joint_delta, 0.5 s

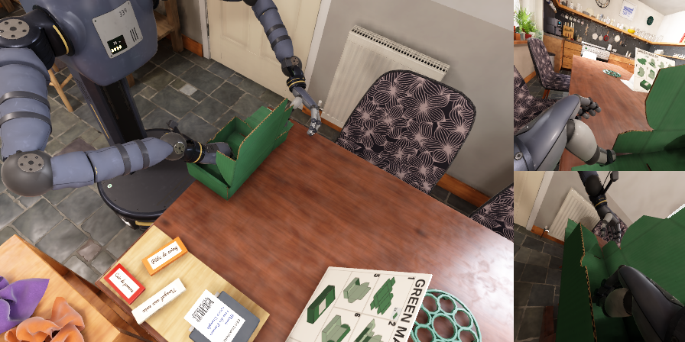R joints 79 38 -109 109 39 -26 38, 492 -18 766, 16 14 -98, 48 86 20, 0, tips 13 49 122, 21 44 123, 5 52 125, -12 50 121, -27 53 110. L joints 51 62 -76 89 -23 9 151, 604 235 806, 18 -80 -57, -98 -12 -15, 76, tips 15 -2 124, 21 -92 126, 4 -93 125, -13 -93 122, -27 -92 108. Torso joints 611. Base. Camera 865 -444 1612, -28 47 -84, 81 59 6

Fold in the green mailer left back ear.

R481492492476493504498500t506525486i498489494m500490496r500500500l500500500 L568427404502575295435501t500500500i500500500m500499500r500500500l499497499 T499 B500500500
